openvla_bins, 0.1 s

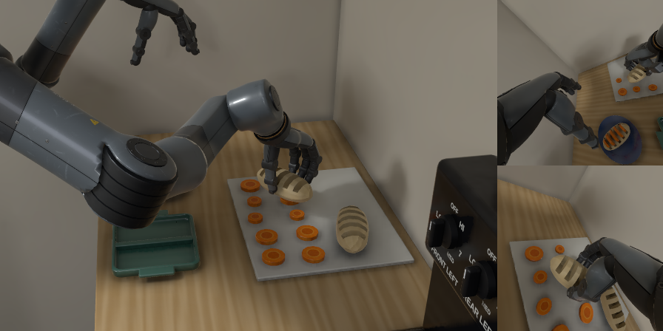R 70 24 1279, 1 87 49, 67 -37 65, 51, tips 17 11 124, 26 79 124, 6 79 124, -15 76 121. L -158 -213 1276, 0 87 50, -83 27 -48, 96, tips 17 13 122, 29 -106 123, 6 -107 125, -18 -107 121. Base. Camera 1637, 0 -87 -50

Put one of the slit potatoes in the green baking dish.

117 132 122 128 116 122 97 128 128 128 128 128 128 128 128 128 128 128 128 128 128 128 128 128 128 255 128 128 128 128 128 128 128 128 128 128 128 128 128 128 128
